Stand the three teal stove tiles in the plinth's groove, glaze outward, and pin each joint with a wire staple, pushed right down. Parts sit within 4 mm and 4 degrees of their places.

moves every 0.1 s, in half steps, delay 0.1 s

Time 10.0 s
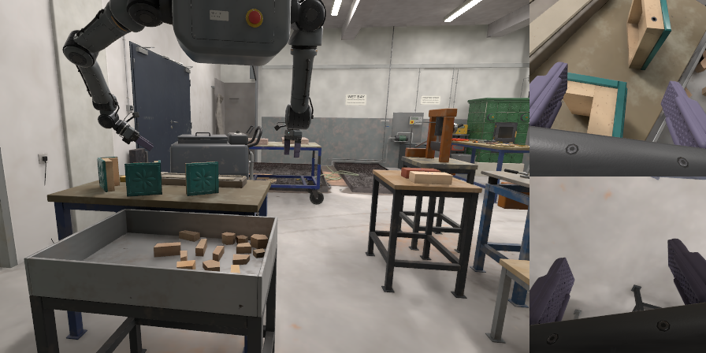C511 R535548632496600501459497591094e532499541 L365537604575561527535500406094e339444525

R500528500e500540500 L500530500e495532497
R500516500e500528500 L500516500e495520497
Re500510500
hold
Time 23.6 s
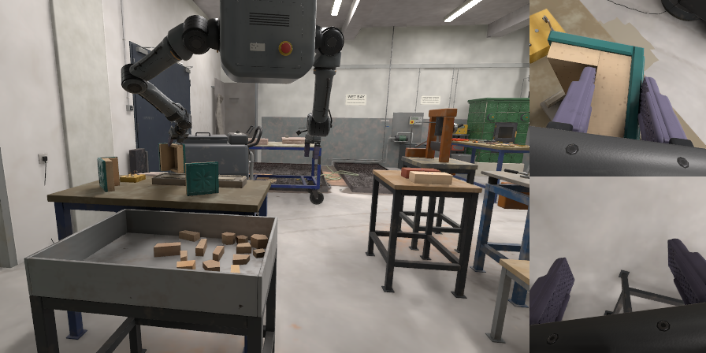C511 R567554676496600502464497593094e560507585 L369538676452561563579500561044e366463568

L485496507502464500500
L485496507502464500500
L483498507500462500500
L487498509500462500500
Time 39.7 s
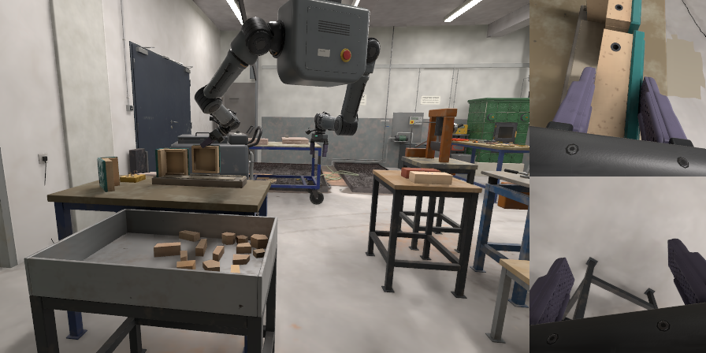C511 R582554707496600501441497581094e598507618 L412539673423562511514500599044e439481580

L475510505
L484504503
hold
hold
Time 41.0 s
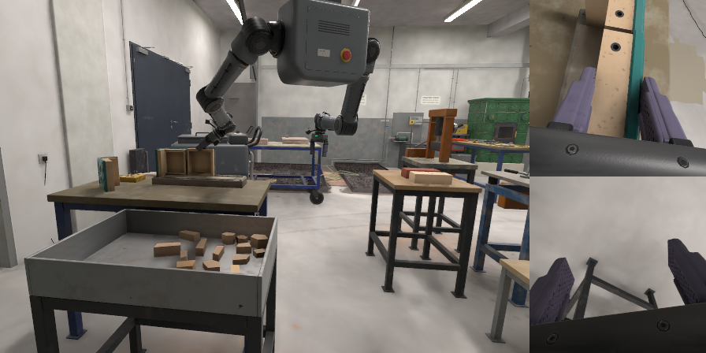C511 R582554707496600501441497581094e598507618 L406544673422562510513500599044e440480582

L500506502
L500506500
L500504500
L500506500
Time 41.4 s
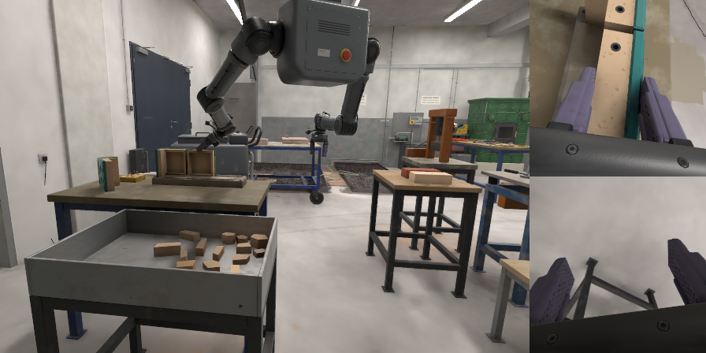C511 R582554707496600501441497581094e598507618 L406545674422562510513500599044e441481583

hold
hold
L500508498500500500524
hold
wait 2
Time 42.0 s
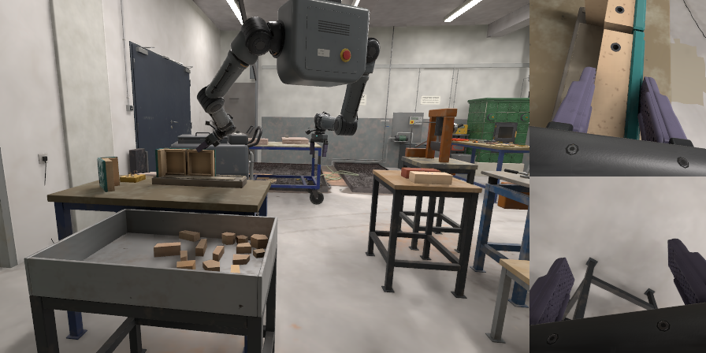C511 R582554707496600501441497581094e598507618 L406545674422561510513500599044e441481583

hold
L500502500
L500496500
L500476500
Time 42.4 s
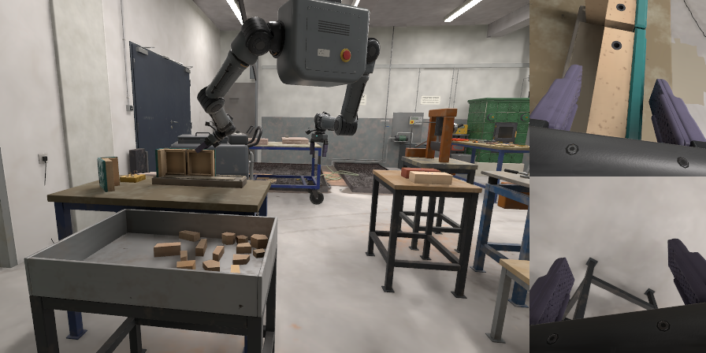C511 R582554707496600501441497581094e598507618 L405546674422561510513500599068e441481583

L500456500
L498452500
L500458500
L500476500
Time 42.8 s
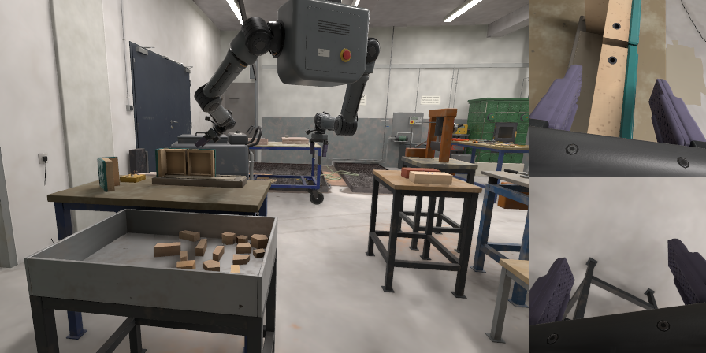C511 R582554707496600501441497581094e598507618 L406537674422561510513500599068e438480582

hold
hold
hold
B501503500
B502511500
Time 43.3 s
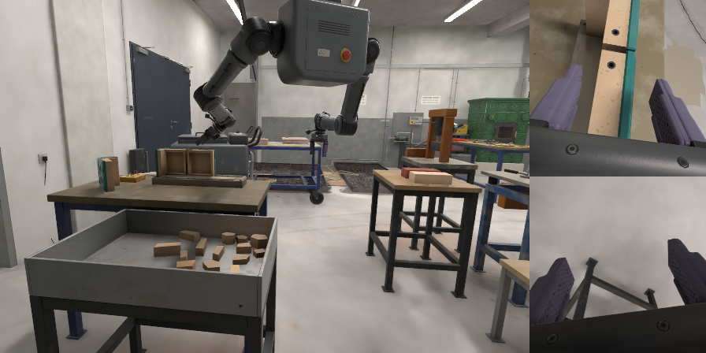C511 R582554707496600501441497581094e598507618 L406535674422561510513500599068e437479581

B504522500
B506534500
B508543500
L496498499 B510551500
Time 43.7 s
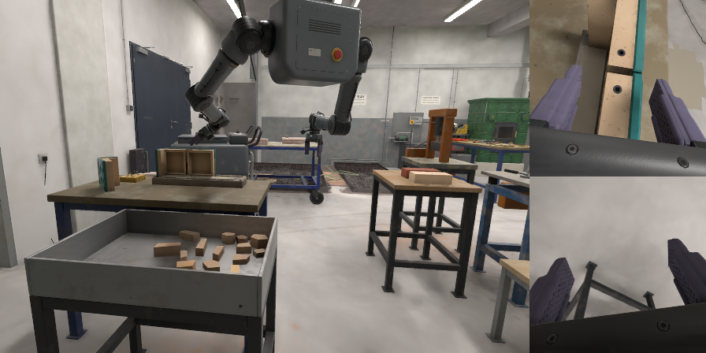C511 R571554705496600501441497581094e589507616 L395536671422561510513500599068e429479579

B511557500
B511562500
B512564500
B512563500
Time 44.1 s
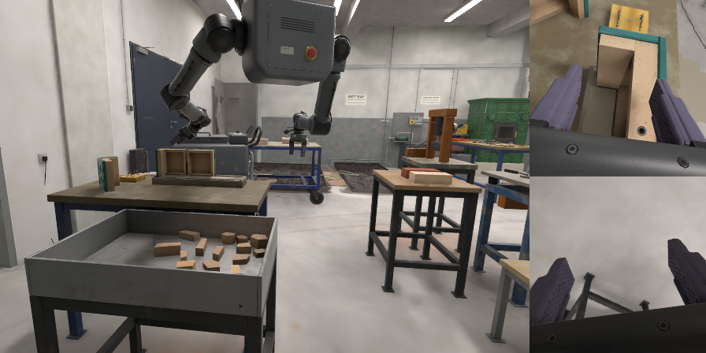C511 R545554699496600501441497581094e565507610 L369535666422561510513500599068e404479574

B511561500
B510556501
B509549501
B508541500
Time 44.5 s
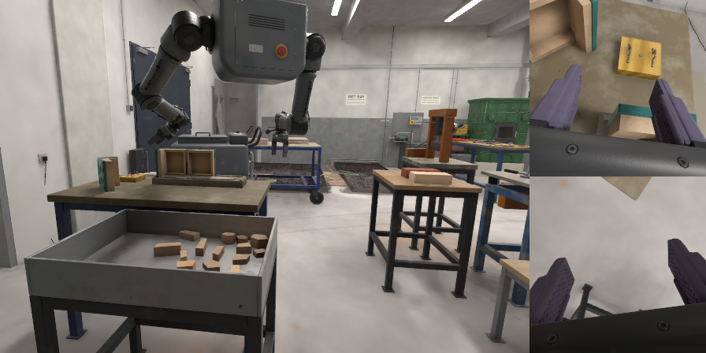C511 R519554693496600501441497581094e538507605 L342535660422561510513500599068e377479568

B506531500
B504520500
B502509500
hold
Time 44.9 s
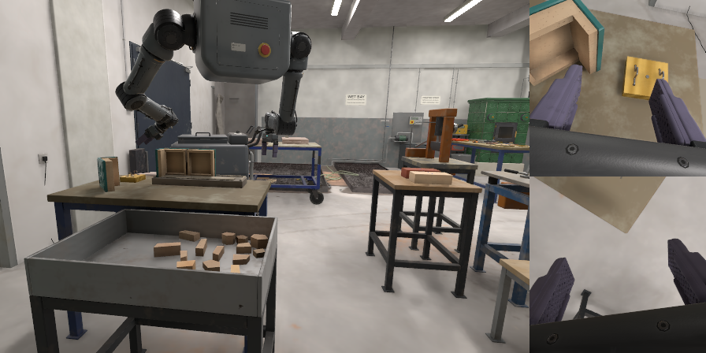C511 R506554691496600501441497581094e524507602 L330535657422561510513500599068e363479565

hold
hold
hold
hold
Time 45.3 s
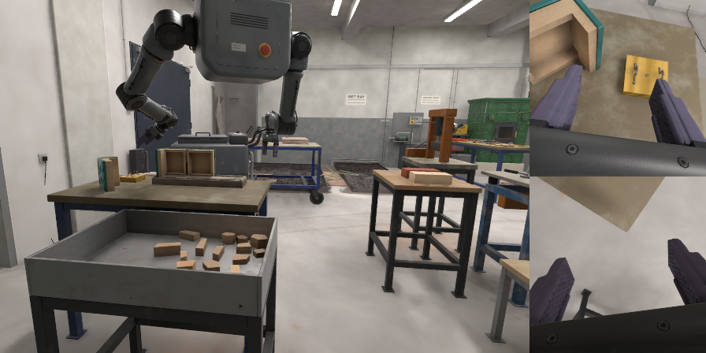C511 R507554691496600501441497581094e523507602 L331535657422561510513500599068e363479565

hold
L482504491500510500500
L462506481500520502500
L445510470501528504500
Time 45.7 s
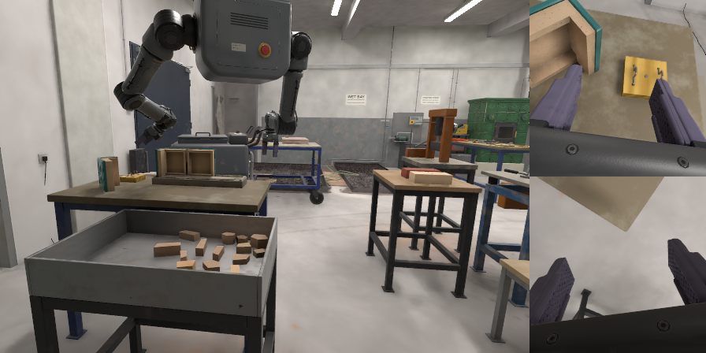C511 R507554691496600501441497581094e523507602 L328536656422561514518500598068e361479563

L440512467503532504500
L440512465502534502500
L440512465500534502500
L438512465501534504500
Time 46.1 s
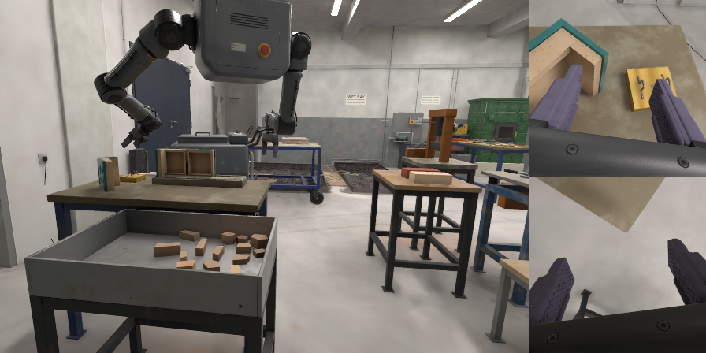C511 R507554691496600501441497581094e523507602 L315538649426559533541500591068e350474549

L438510467503534504500
L440510467502534502500
L440510465500534502500
L442512465501534504500
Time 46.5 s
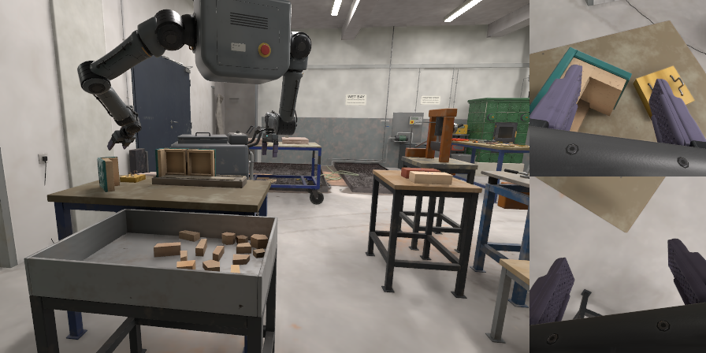C511 R507554691496600501441497581094e523507602 L303540643435557550560500580068e342466536

L447510468503532504500
L458508474502526502500
L470506482500520502500
L484504491500510500500
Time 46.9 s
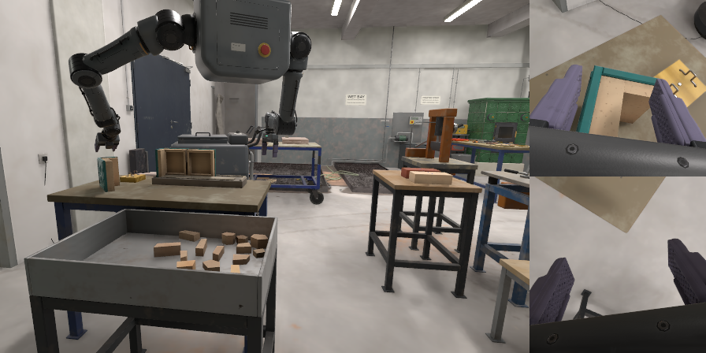C511 R507554691496600501441497581094e523507602 L291543636448555565578501562068e339461528

hold
hold
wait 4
L500500502
hold
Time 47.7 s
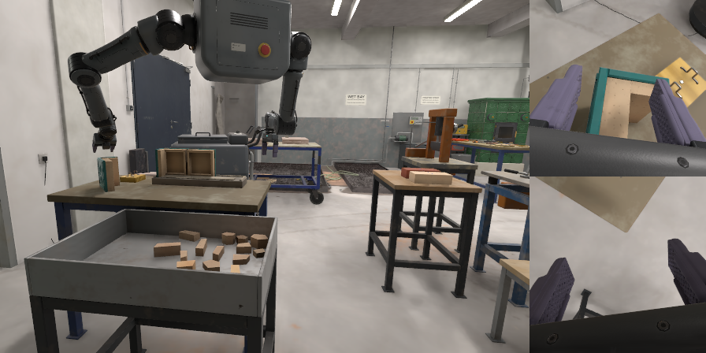C511 R507554691496600501441497581094e523507602 L290543635449555566580501560068e339460528

hold
hold
L502516500
L502532500
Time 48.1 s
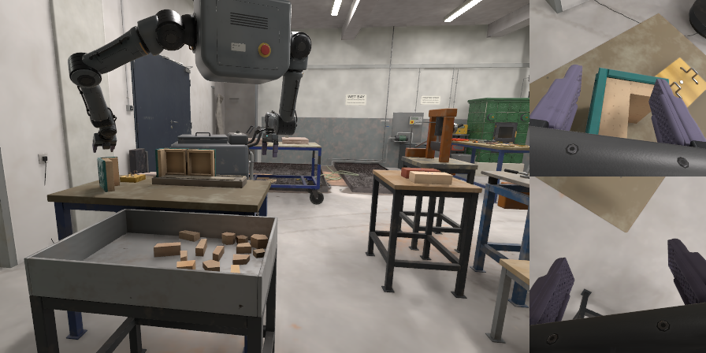C511 R507554691496600501441497581094e523507602 L289543635449555566580501560068e339461528

L502540500
L500536498
L500532500
L502528498
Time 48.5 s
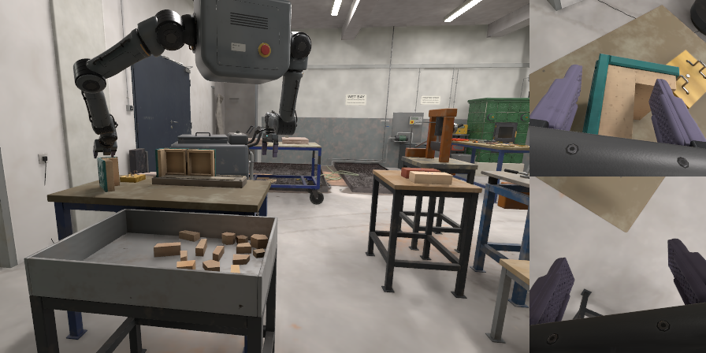C511 R507554691496600501441497581094e523507602 L290551635449555566580501560068e341465531

L502518500
hold
hold
L500498500500502500460
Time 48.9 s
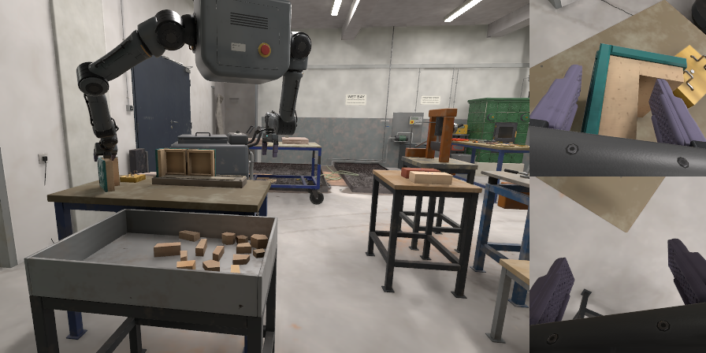C511 R507554691496600501441497581094e523507602 L290554635449555566580501560068e342467533

L500500500500502500460
L500500500500500500460
hold
L500500500500500500460
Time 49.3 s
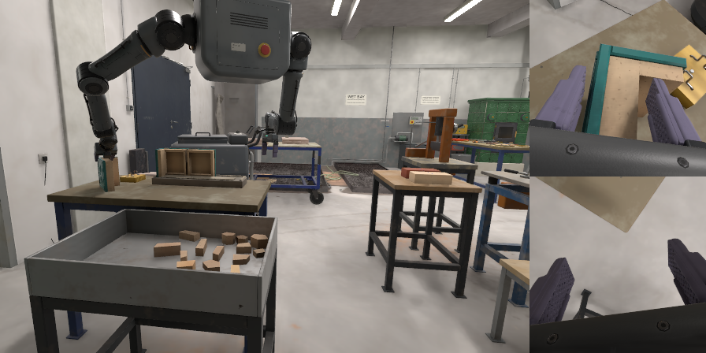C511 R507554691496600501441497581094e523507602 L290554635450555566580501560061e342467532

L500500500500500500460
L500498500500500500490
L500488500500500500490
L500476500500500500490
L496456503
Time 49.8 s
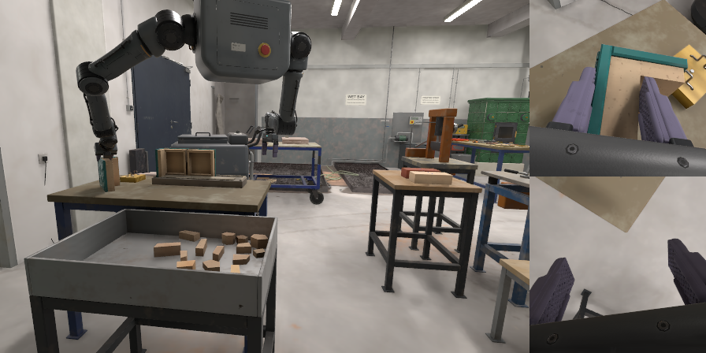C511 R507554691496600501441497581094e523507602 L290554635450556566580501560044e342467532

L493440504
L495426503
L498424500
L496434503504500501500
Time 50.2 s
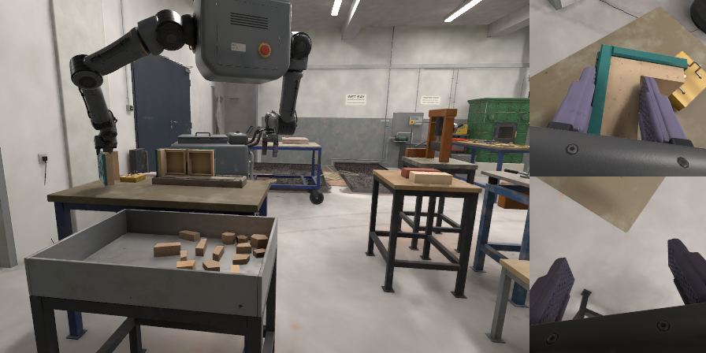C511 R507554691496600501441497581094e523507602 L291544635450557566580501560044e339461528

L495452503
L496472503
L498484502
hold
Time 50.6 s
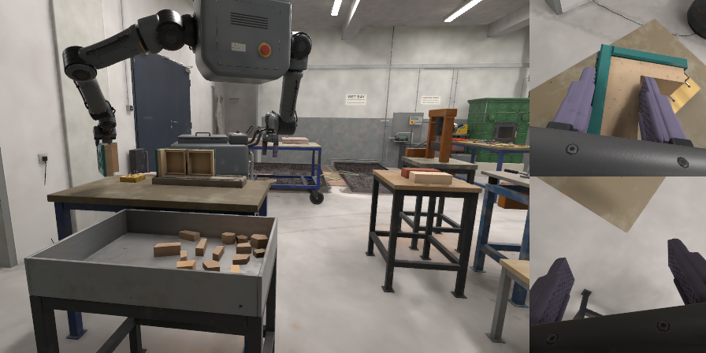C511 R507554691496600501441497581094e523507602 L290535635450556566580501560044e337456524

hold
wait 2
L496494501
L494492501
hold
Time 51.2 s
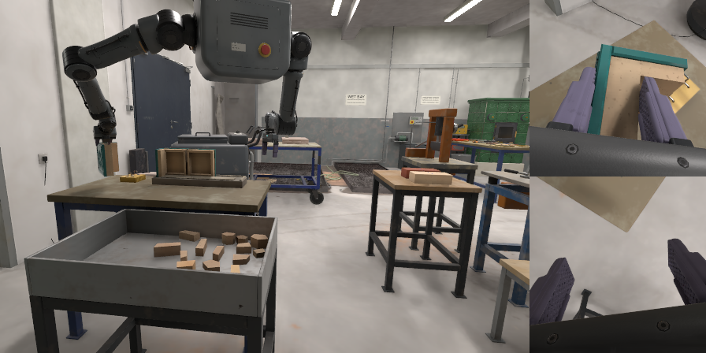C511 R507554691496600501441497581094e523507602 L290535635450556566580501560044e337456524

hold
hold
hold
B506497495
B518492486
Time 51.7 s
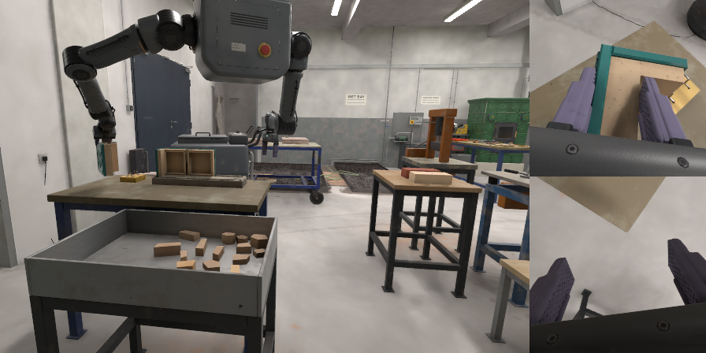C511 R507554691496600501441497581094e523507602 L290534635450555566580501560044e337456524

B531487476
B541482467
B549477460
B553475457
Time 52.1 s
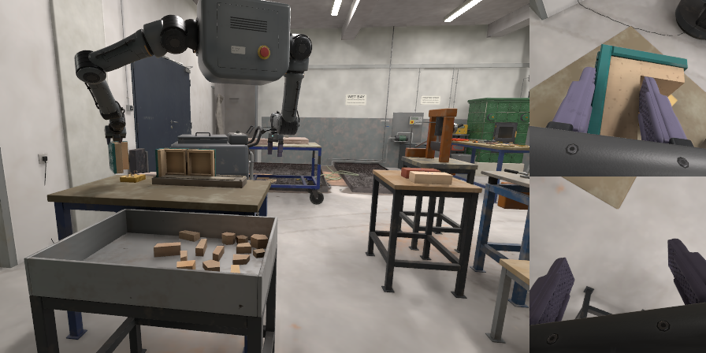C511 R517554702496600501447497584094e527507611 L297534660454556569584501554044e336456547

B554475457
B551477459
B544480464
L497496496502500500500 B535485472
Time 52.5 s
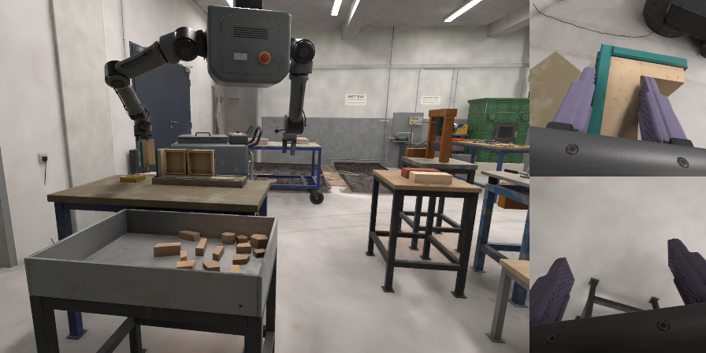C511 R540554721496600502458497591094e538507630 L316534709464555575590501543044e340456591

B524490481
B511495491
hold
hold
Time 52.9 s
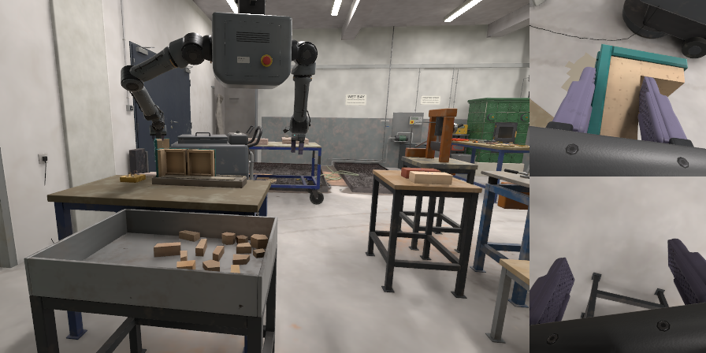C511 R552554730496600502464497593094e544507639 L327534732469555578593500537044e344456612

hold
hold
hold
hold
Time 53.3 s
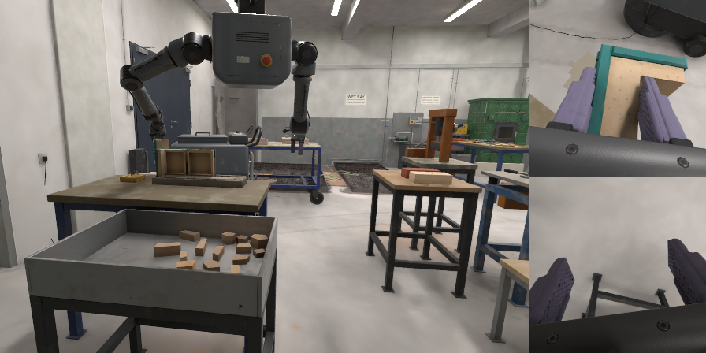C511 R551554729496600502464497593094e544507638 L327534730469555577593500537044e344456611

hold
hold
L513474495502506500500
L530452488502514500500
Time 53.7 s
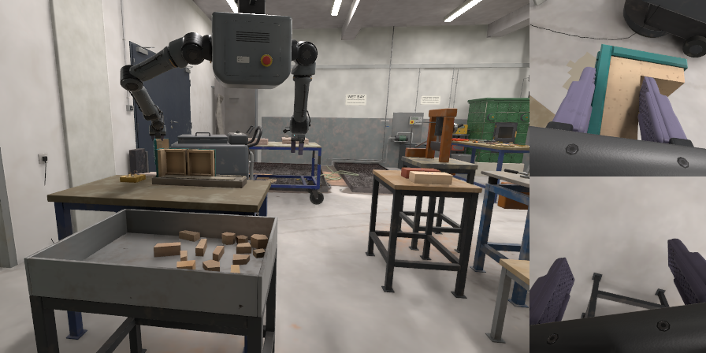C511 R551554729496600502464497593094e544507638 L327534730469555577593500537044e344456611

L544432483502520500500
L555420481500524502500
L563410479502526502500
L567408478504528499500
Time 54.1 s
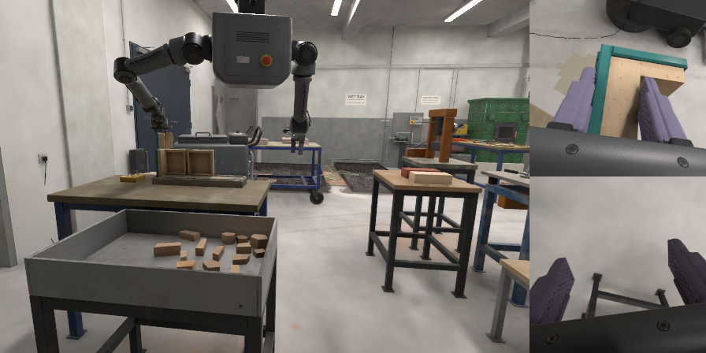C511 R551554729496600502464497593094e544507638 L334524727478556580596500527044e340447604

L571410476502530500500
L576418473502532502500
L582438469504536501500
L589458466502538500500
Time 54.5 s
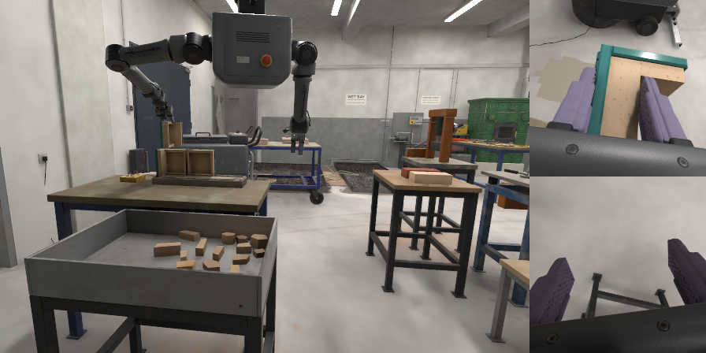C511 R551554729496600502464497593094e544507638 L349506721495556583600501505044e337436594

L593478463500538500500
L591488465502538500500
L591496464502538500500
L591496464502538500500
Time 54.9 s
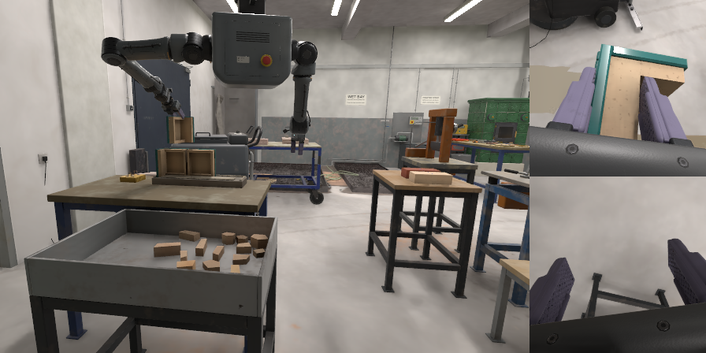C511 R551554729496600502464497593094e544507638 L371499712521555580596501474044e336432589

L590496462500538500500
L588496462500538500500
L588496460502538500500
L588496460502538498500
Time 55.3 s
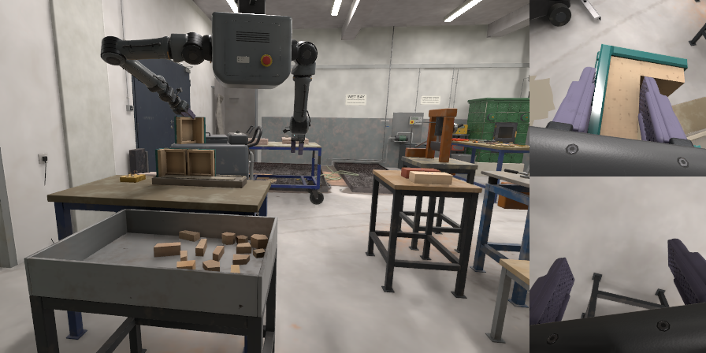C511 R551554729496600502464497593094e544507638 L391499704543556571585501447044e336431589

L588496460500538498500
L586494460500538500500
L586494460502538500500
L586496458502538498500
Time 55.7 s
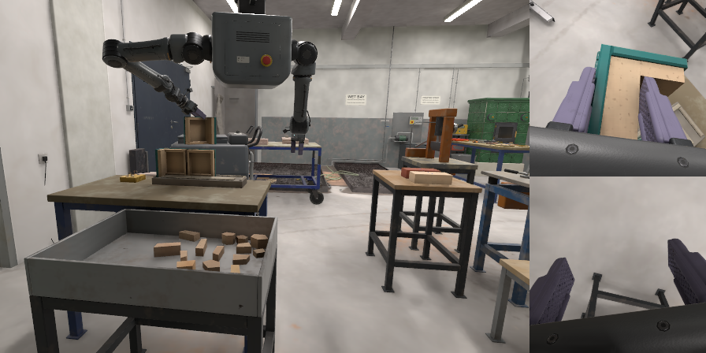C511 R551554729496600502464497593094e544507638 L410499695562556555566501425044e337434592

L586496458500536498500
L584496459500536500500e506524542
L586494458502538500500e507522547
L583496457500538498500
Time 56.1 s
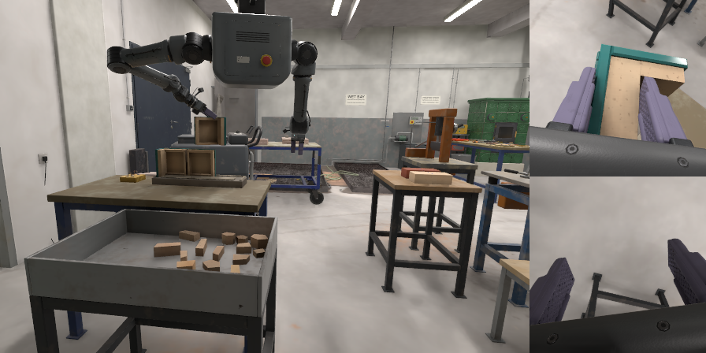C511 R551554729496600502464497593094e544507638 L429499685575556535542501409044e338439599

L583498457500538498500
L581502457500536500500
L578522460500536500500
L570548462500534498500
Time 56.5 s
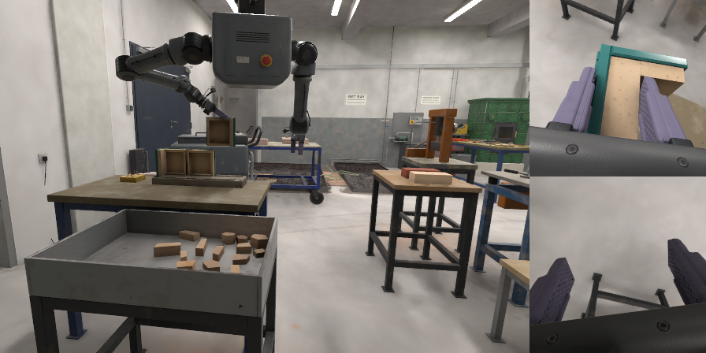C511 R551554729496600502464497593094e544507638 L448500675582556513514502401044e341446611

L553574471500524498500
L535590481500516500500
L519614482495512497500
L513638473486508480500
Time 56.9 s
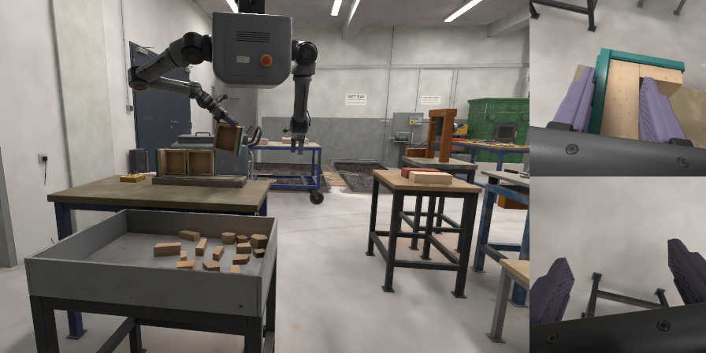C511 R551554729496600502464497593094e544506638 L461511671578563500494507400044e348455625

L491476496497492496490
L491384516509492504490
L489450516502496500490
L504506497495498495490
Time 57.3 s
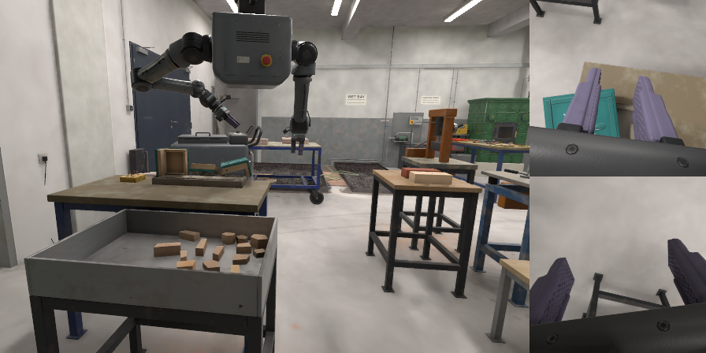C511 R551554729496600502464497593094e544507638 L461511671575566501490512401034e349455627

L501502494497498496490
L498504500498498498476
hold
hold
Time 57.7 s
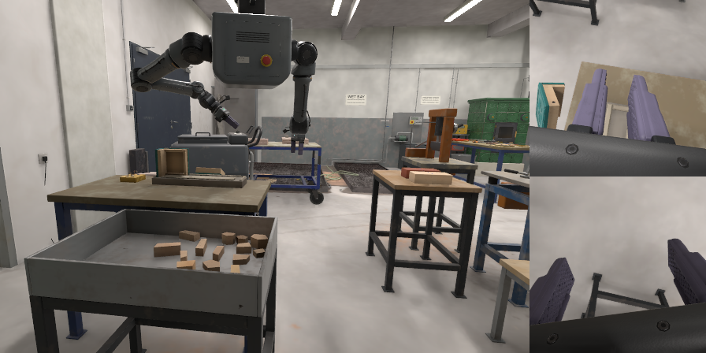C511 R551554729496600502464497593094e544507638 L461512670577564500491510401024e349456626

hold
hold
hold
hold
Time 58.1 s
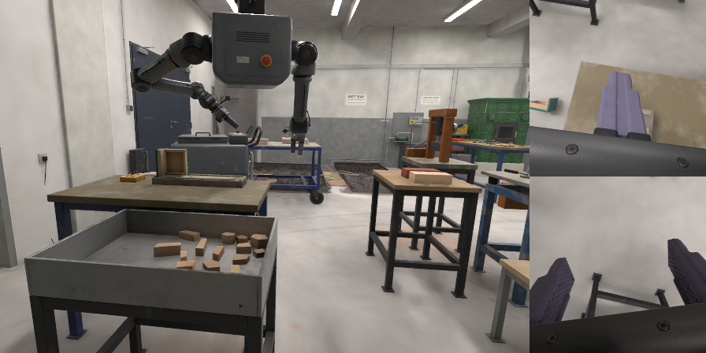C511 R551554729496600502464497593094e544507638 L462512670577564500492510401000e349456626

hold
hold
hold
hold
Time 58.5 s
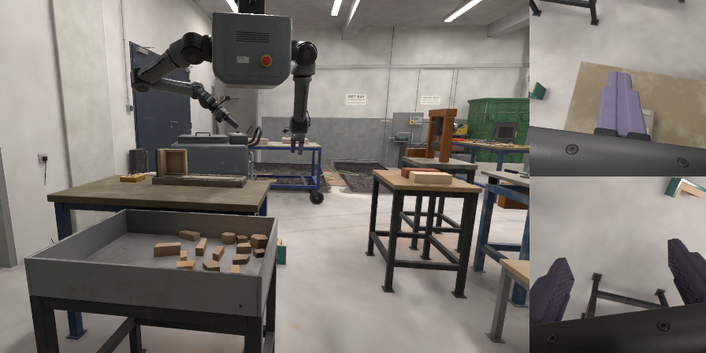C511 R551554729496600502464497593094e544507638 L462512670577564500492510401000e349456626

hold
R518504486500494498468 L495478505499498496540
R539510470497488496500 L492452510500496492540
R558518454496484493500 L488428513500492488540
